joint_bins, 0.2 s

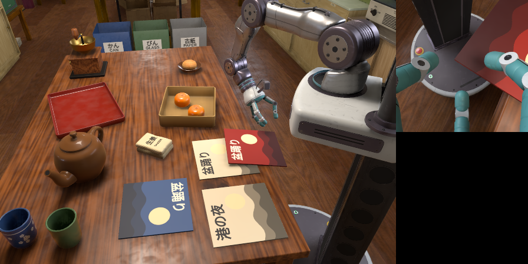R joints 27 80 84 68 -60, 247 -95 32, -70 36 -62, 67 63 -39, 48, tips 0 -31 123, 26 15 123, -27 15 123. Torso joints 632. Camera 51 795 636, 38 -71 -60, -89 -46 -1

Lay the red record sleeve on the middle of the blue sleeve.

127 144 110 137 129 103 128 128 128 128 128 128 128 128 128 128
